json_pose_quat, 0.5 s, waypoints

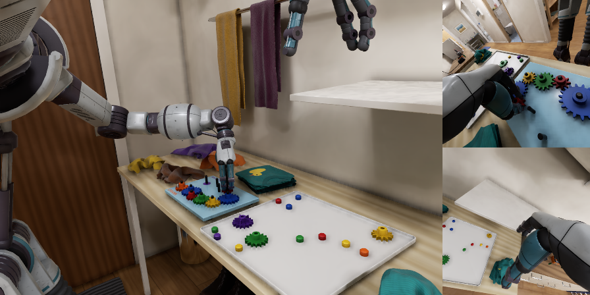R 566 -352 525, 0 0 -100, 100 0 0, 119, tips 21 -14 152, 30 130 154, 6 130 155. L 585 221 63, 0 -3 -100, 26 97 -2, 12, tips 22 -42 153, 33 -74 155, 8 -75 154. Camera 165 -845 518, 35 90 -26, 92 -38 -8
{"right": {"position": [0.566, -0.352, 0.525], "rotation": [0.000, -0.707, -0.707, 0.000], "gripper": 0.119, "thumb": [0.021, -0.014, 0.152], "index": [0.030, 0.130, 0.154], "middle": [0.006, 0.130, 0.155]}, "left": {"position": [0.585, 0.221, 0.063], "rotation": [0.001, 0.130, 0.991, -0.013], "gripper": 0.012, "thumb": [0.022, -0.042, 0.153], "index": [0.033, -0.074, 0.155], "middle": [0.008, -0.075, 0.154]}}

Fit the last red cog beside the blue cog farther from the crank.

{"left": {"position": [0.585, 0.221, 0.051], "gripper": 0.000, "thumb": [0.021, -0.051, 0.150], "index": [0.032, -0.069, 0.153], "middle": [0.009, -0.069, 0.152]}}
